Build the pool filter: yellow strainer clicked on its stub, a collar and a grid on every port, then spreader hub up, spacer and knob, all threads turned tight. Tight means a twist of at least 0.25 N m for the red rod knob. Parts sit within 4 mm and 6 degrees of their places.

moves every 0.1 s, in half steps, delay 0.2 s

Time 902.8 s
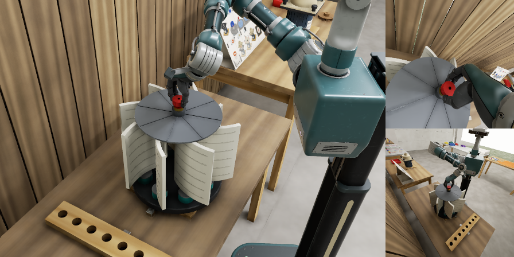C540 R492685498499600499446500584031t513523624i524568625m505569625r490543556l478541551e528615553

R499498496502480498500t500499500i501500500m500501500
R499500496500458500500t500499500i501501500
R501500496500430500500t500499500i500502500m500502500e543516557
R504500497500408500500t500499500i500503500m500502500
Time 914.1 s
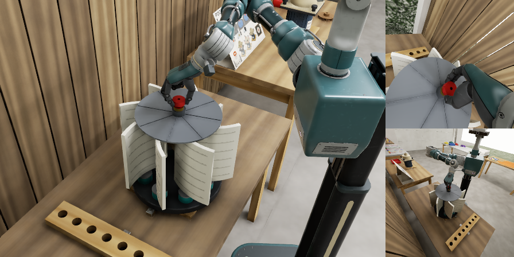C540 R492685497501600498401501510029t509524624i525565625m507571625r490542556l478542551e545629575

hold
R502500500
hold
Rt510518495i498493498m499489496
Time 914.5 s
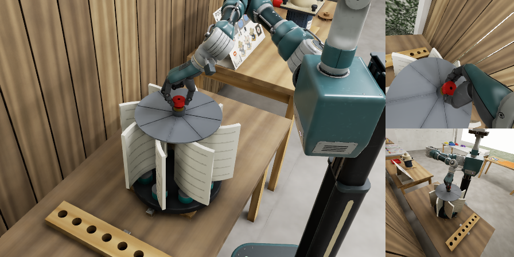C540 R492685497500600497400500506029t512525624i524567625m506571626r490543556l478542551e546630576

Rt503506499i499498499m500496499
R502502502t500499500i500501500m500501500
R502500502t500499500i500501500m500501500
R502498502t500499500i500502500m500502500
R502488500t500498500i500502500m500502500
R502474500t500494500i500506500m500505500r500499501l500499501
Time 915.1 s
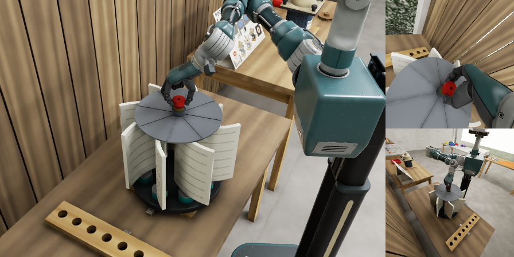C540 R493685497500600497400501507034t512523624i524568625m506573626r490543556l478542551e546630576

R504452497t502490500i499512500m500509500r500500503l501497503e510478500
R504436499t502488500i499515500m500511500r500498506l501497504e516470501
R509424515i500510500m500506499r500499503l501499505
R514422532502500500500t501496500i500504500r500497504l500500503
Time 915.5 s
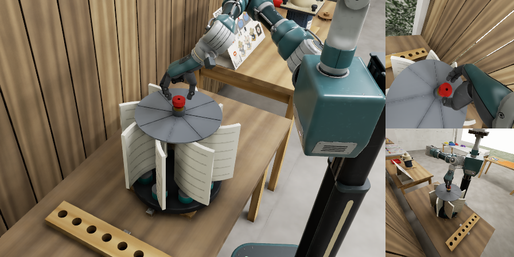C540 R493678498500600498400501508050t513515624i524579625m507581626r490542558l478540553e546627575

R523424547504500499500r500498503l501499503
R529428552r500499503l500500502
R531444547502498500500
R529464539502498500500r500501502l500500501
